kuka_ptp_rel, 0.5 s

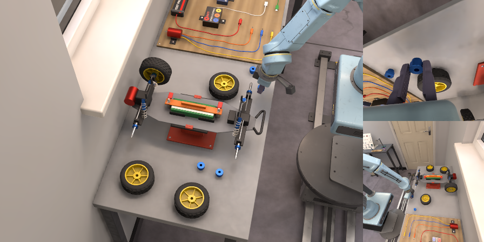R joints -32 29 -7 125 -9 23 33, 452 175 62, 14 -2 -99, 17 98 1, 23. Torso joints 494. Base. Camera 463 1164 1301, 15 -53 -83, -97 -25 -2

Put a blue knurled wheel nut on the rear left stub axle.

PTP_REL {A1 15.32, A2 -2.29, A3 6.24, A4 -16.30, A5 2.76, A6 18.44, A7 -20.20}
GRIP(15.7)
